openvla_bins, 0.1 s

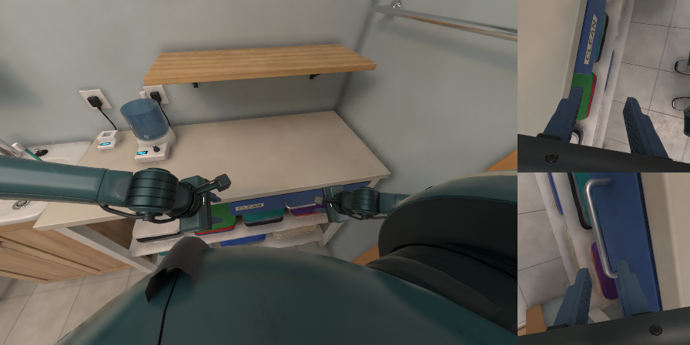R 216 117 631, -25 21 94, -14 -97 18, 28. L -112 100 458, 24 33 91, 16 91 -37, 45. Base. Head -20 49. Camera 1398, 0 -66 -75

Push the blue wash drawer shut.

128 128 125 126 126 129 65 128 128 128 128 128 128 104 128 128 128 128 128
